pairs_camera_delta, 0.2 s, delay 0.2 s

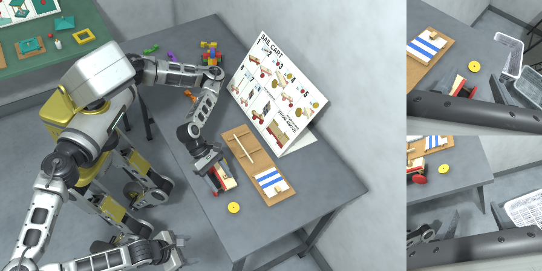R -38 356 1121, 64 18 75, 42 74 -53, 65. L 63 157 1221, 54 80 26, -68 60 -42, 65. Base. Camera 1186, 0 -59 -81

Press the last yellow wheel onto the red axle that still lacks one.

R: position x=+3 y=+8 z=-1 rotation rx=+0.0 ry=+0.3 rz=-0.2 | L: position x=+1 y=+21 z=-4 rotation rx=-0.4 ry=-8.8 rz=-14.5 | base forward=+0 left=+0 turn_left=+0.0
